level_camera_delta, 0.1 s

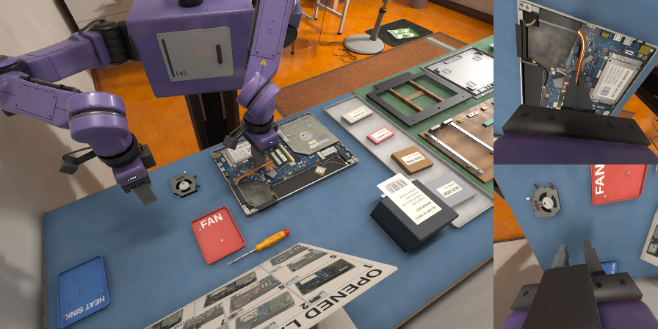R -242 466 304, 0 100 0, 49 0 -87, 32. L 10 536 440, 0 100 -1, -54 1 84, 3. Base. Camera 1390, -3 78 62, 100 4 0

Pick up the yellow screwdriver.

R500501499500500500500 L499480457500502500512 B500500500
